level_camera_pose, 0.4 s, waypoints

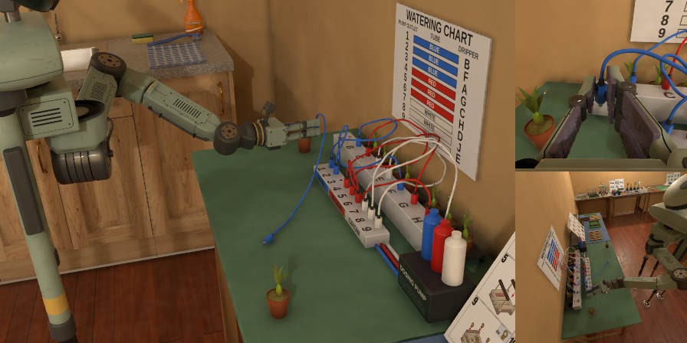R 113 603 1507, 94 5 35, 35 0 -94, 13. Base. Camera 720, -3 44 90, 100 6 0
R528651627594505535535500406013 B500500500

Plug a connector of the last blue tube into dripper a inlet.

R548653634593506536536500407000
